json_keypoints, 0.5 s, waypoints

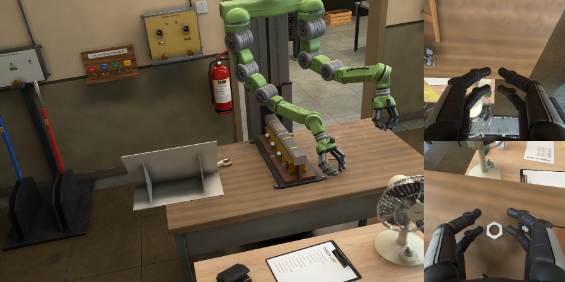R 659 91 33, 69 15 -71, 21 -98 0, 44, tips 19 -30 146, 18 30 146, -18 30 147, -18 -30 147. L 602 357 175, 34 -1 -94, 0 100 0, 11, tips 18 14 147, 18 -14 147, -18 -14 147, -18 14 147. Base. Camera 2098 -610 1099, -87 9 -48, 16 98 -12
{"right": {"points": [576.5, 73.1, 117.8, 652.6, 122.7, 33.1, 666.3, 60.0, 33.0], "thumb": [18.6, -30.2, 146.4], "index": [18.4, 30.0, 146.5], "middle": [-18.4, 30.1, 146.6], "ring": [-18.4, -30.1, 147.0]}, "left": {"points": [561.3, 357.9, 288.1, 601.9, 373.0, 175.1, 601.7, 341.6, 175.2], "thumb": [18.2, 13.7, 146.6], "index": [18.4, -13.7, 146.5], "middle": [-18.4, -14.0, 146.6], "ring": [-18.4, 14.1, 146.7]}, "base": [0.0, 0.0, 0.000]}

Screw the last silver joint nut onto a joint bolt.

{"right": {"points": [576.0, 73.0, 112.8, 651.7, 122.7, 27.7, 665.9, 60.2, 28.0], "index": [18.4, 29.7, 146.4], "middle": [-18.4, 30.2, 146.5]}, "left": {"points": [561.1, 357.9, 288.3, 601.6, 372.8, 175.3, 601.5, 341.6, 175.4], "thumb": [18.2, 14.0, 146.2], "index": [18.4, -13.8, 146.4], "middle": [-18.4, -14.2, 147.1], "ring": [-18.4, 13.8, 146.5]}, "base": [-0.3, 0.3, 0.000]}
